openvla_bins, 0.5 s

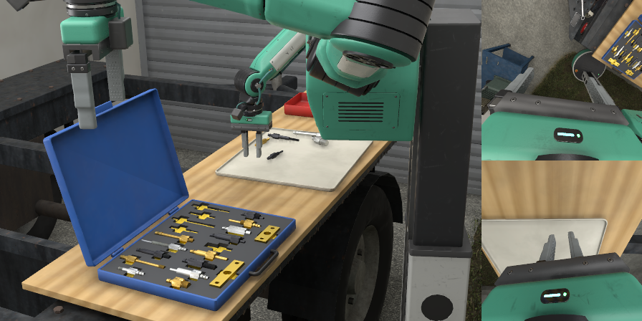R 34 -23 2085, 4 93 36, -97 -6 25, 26. L -182 -74 957, 4 93 37, 15 -37 92, 110. Base. Camera 827, -4 -93 -37

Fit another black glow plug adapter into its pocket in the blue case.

165 97 205 130 180 147 61 128 128 128 128 128 128 255 128 128 128
